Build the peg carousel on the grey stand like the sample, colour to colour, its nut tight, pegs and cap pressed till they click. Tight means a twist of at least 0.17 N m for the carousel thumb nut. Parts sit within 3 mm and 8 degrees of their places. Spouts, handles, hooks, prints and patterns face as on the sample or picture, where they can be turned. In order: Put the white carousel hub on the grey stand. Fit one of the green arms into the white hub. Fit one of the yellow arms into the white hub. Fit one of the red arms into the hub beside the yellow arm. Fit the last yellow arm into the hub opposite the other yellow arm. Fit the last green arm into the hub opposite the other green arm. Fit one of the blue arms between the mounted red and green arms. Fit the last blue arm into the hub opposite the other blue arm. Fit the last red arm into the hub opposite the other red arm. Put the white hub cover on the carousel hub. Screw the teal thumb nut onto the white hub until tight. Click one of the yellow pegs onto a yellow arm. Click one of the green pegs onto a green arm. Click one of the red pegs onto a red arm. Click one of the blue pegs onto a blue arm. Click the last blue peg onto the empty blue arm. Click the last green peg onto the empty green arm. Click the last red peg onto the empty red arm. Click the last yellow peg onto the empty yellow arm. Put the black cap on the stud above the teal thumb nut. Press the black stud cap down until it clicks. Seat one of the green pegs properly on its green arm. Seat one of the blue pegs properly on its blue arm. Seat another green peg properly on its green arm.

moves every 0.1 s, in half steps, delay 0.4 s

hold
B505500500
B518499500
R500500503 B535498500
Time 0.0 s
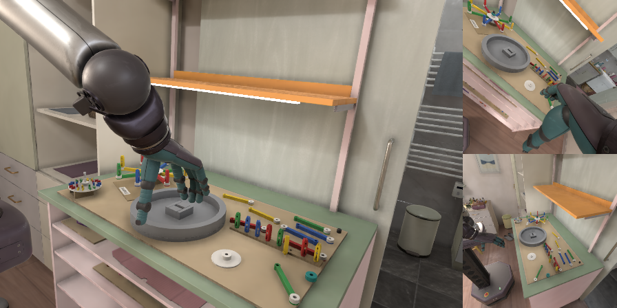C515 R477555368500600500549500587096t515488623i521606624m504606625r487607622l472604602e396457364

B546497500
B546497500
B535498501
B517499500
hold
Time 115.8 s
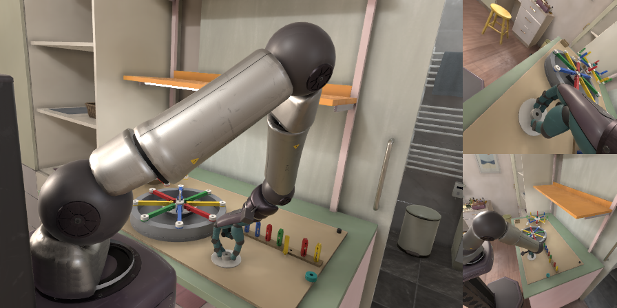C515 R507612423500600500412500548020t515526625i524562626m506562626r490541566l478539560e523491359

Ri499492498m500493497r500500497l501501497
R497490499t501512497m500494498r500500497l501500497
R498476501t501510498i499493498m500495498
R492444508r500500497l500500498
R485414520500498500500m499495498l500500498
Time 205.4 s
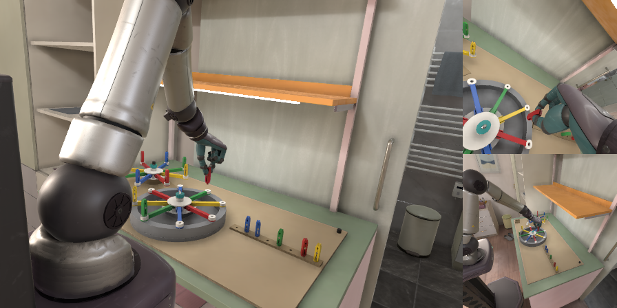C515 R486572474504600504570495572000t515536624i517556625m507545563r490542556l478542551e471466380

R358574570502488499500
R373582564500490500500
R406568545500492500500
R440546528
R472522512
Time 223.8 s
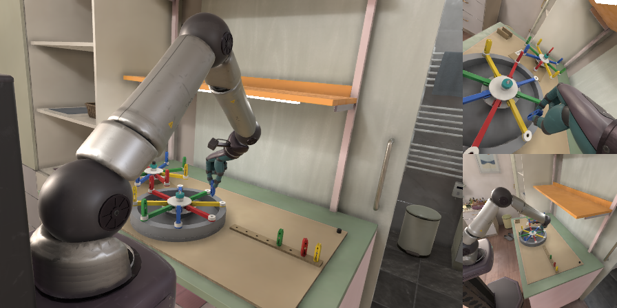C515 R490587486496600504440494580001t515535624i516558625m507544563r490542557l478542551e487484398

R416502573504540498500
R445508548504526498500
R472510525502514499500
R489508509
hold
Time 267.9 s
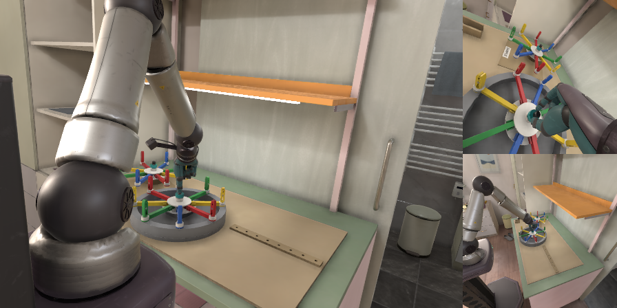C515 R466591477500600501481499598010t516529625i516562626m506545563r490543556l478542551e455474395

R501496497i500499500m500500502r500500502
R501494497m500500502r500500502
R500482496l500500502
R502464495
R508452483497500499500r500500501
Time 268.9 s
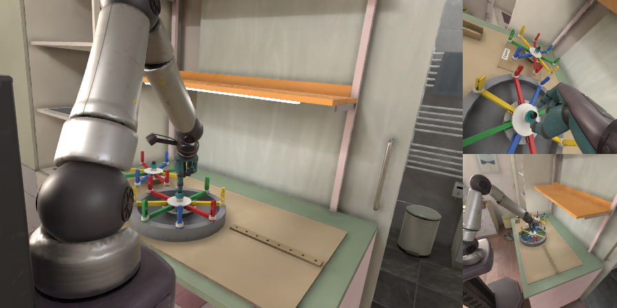C515 R466587477500600501481499598018t515524625i515570626m507543574r490540566l478540559e453472392

R516500462489500496500
R507500482
hold
hold
hold
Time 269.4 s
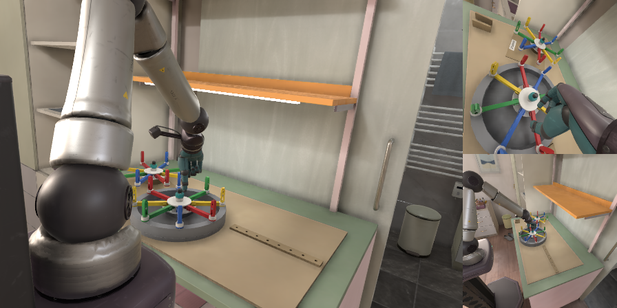C515 R472583463504599488481512597018t515524625i515570626m507543574r490540566l479539560e449468386

R501498497t503502500i500502500m500500501
Rt525512498i500519500m499502515r500500502
Rt546532487i502545492m497524543r499505528l500499511
Rt549551471i507563478m495575547r494542553l493518538
Rt526561458i509550476m499605513r489594535l482559540
Rt496553459i509527482m501587486r491598504l480582514
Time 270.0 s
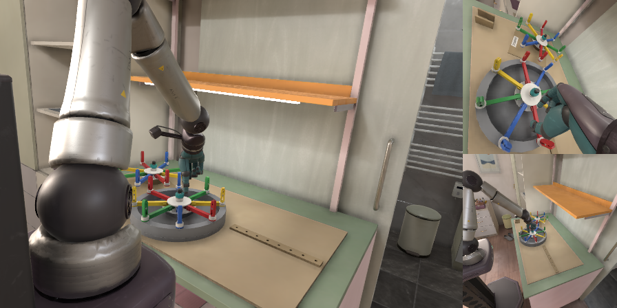C515 R473583461505599486481515597017t517525625i515571626m507543574r490540566l479539560e448468386

Rt486531476i506509492r498566479l484564492
Rt493509493i503504496m501506495r502515491l496526487
Rt498497505i502496504m500475516r502494505l500507494
Rt494489513i502486512m500426519r504453520l503485509
Rt484484516i503479516m501397481r507410497l511441509
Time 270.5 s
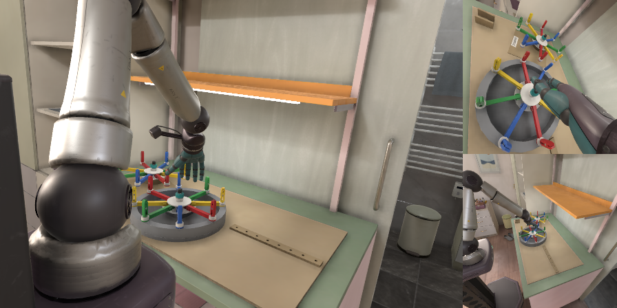C515 R473583461505599486481515597032t565596580i525638603m504648608r480632609l461605600e448468386

Rt476483513i502477515m501418445r507410457l518420480
Rt480488507m501460445r504445441l515439455
Rt489492503i500490505r502485458l510476456
Rt496498499m500500493l503498481
Rt499498500m500501495r500501494l501500495
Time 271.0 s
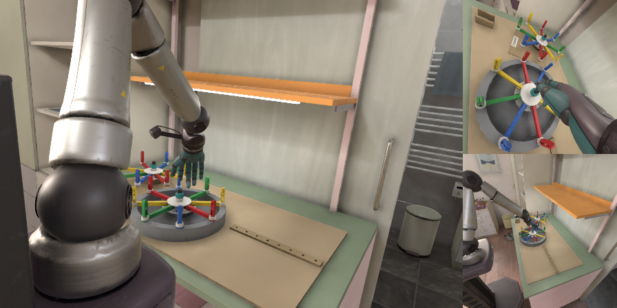C515 R473583461505599486481515597000t549588591i529624614m505558612r488570616l466580604e448468386

R501504497r500501496l500501497
R503516497t500499500
R502526495l500500498
R502528495498500501500m500500499l500500499
R499524494
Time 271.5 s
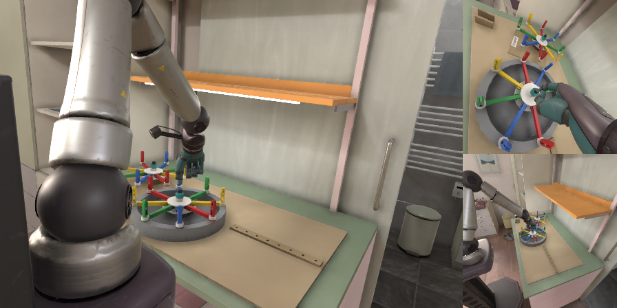C515 R473583461505599486481514597000t533579595i529610621m505540566r490538561l478537557e448468386

R499522494
R498526490i499500500
R498530490
R500534491i499498500
R499534492i500497501
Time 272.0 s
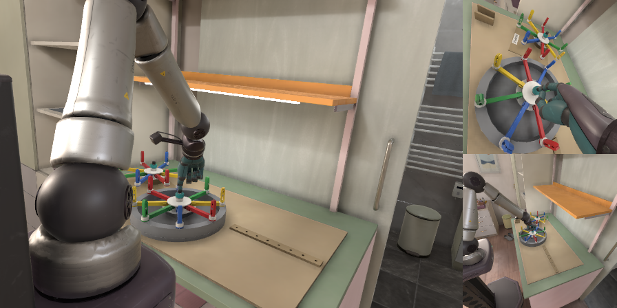C515 R473587461504599486481515597000t533579594i529611621m505540564r490538559l478537554e449469388

R499534494i500496502
Ri500496502
R498526496i500495502
R498514501i499493503
R499502503
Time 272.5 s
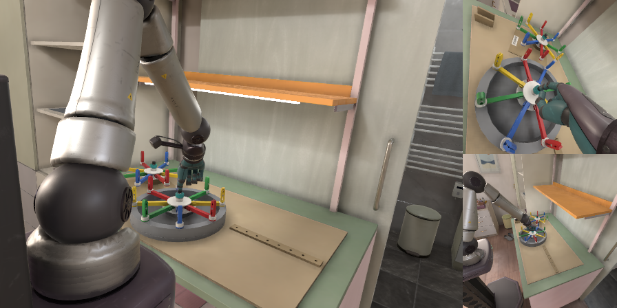C515 R473589460503600491481510598000t533579594i529614619m505540564r490538559l478537554e453469388

R500494504i499493503
R501492502i499493502
R500494500
hold
R500498496i500497501
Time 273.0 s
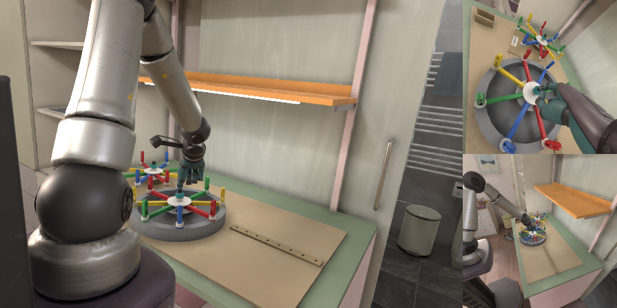C515 R473588461503599490481511598000t533579594i529611621m505540564r490538559l478537554e453469388

hold
hold
Ri500499501
R500506496i500503499
R499518494i500504499
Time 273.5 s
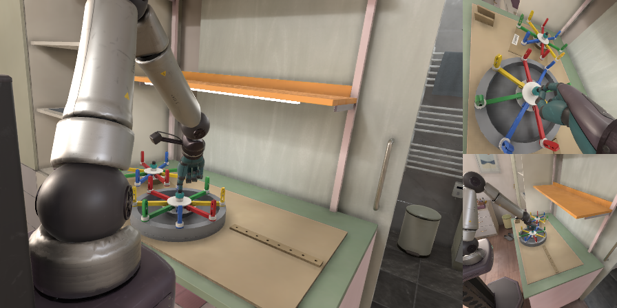C515 R473587461504599486481515597000t533579594i528607622m505540564r490538559l478537554e450469388

R500530489i500504499
R500534489i501504499e508510518
R500528491
R499520494i501503498
R499520494
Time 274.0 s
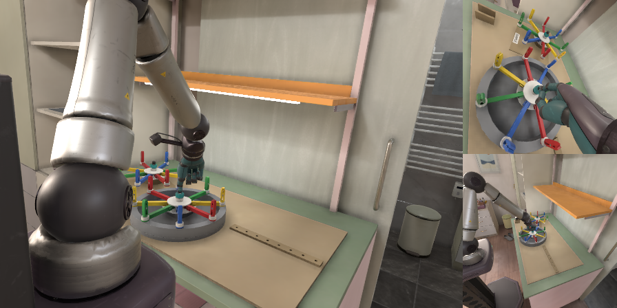C515 R473589461504599485481515597000t533579594i528606623m505540564r490538559l478537554e450469388

hold
R499512498
R499498503i500501500
R498484505
R500472509
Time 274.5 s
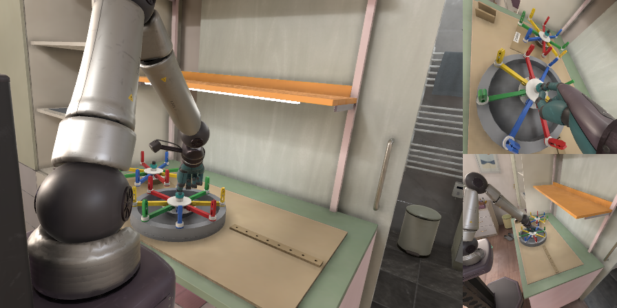C515 R473592459503599488482512597000t533579594i529610621m505540564r490538559l478537554e453470390

R501466506
R502474504i501505499
Ri501504499
Ri500501500
Ri500498500
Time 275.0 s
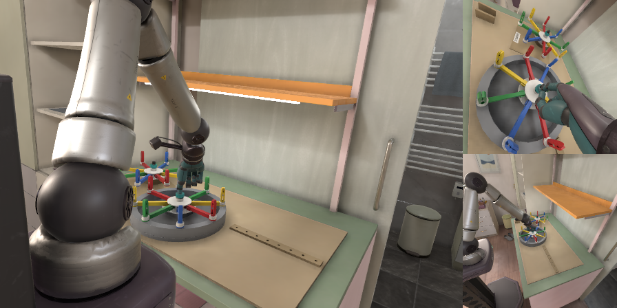C515 R473590461504599486481515597000t533579594i528607622m505540564r490538559l478537554e451470389

hold
hold
R499516494
R500532489
R500540485
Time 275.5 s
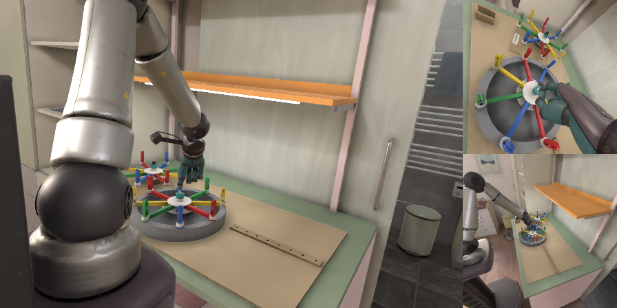C515 R473587461504599485481515597000t533579594i529610621m505540564r490538559l478537554e449469388

R501536487
R500524489
R499526492i499499501
hold
R498520496
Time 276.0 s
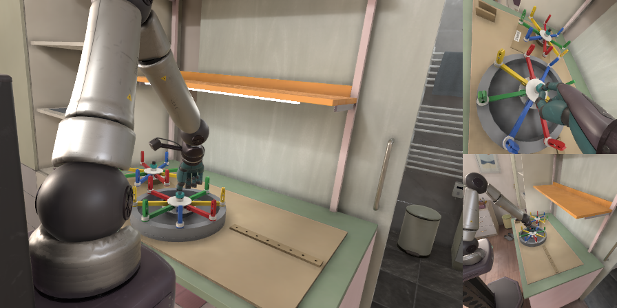C515 R473591460504599486481515597000t533579594i530610621m505540564r490538559l478537554e451470390

R500506500i499497502
R502490504i499496502
R501476506e460500498
R501466508
R502468504i500500499
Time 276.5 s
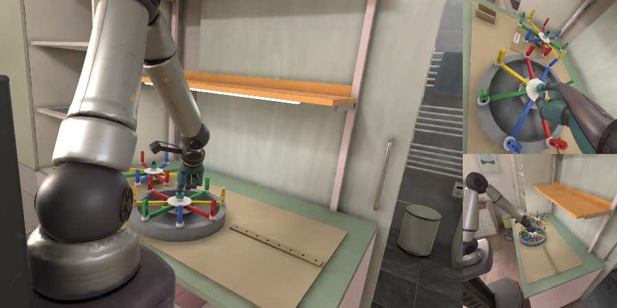C515 R473592459503599489481511598000t533579594i529612621m505540564r490538559l478537554e455470390

Ri501501499
R501492497i501502499
hold
hold
R501486497
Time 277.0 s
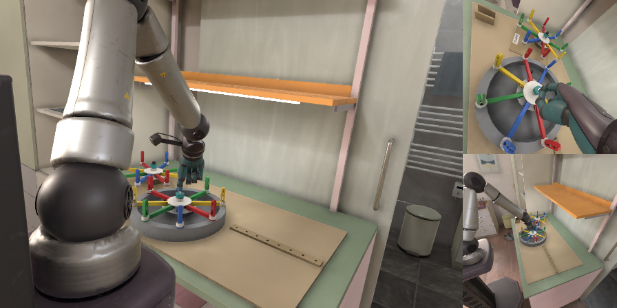C515 R473588461504599486481515597000t533579594i528608622m505540564r490538559l478537554e450469389

R501472497
R501460497
R501458497
R501470497
hold
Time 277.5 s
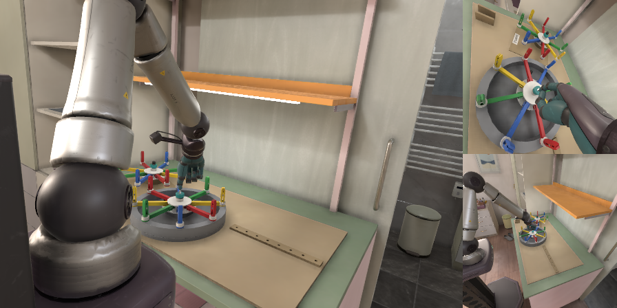C515 R473586461504599485481515597000t533579594i529610621m505540564r490538559l478537554e449469388

R501494497
hold
hold
Rt500498502i499500500
Rt499484516i496499501m500500502
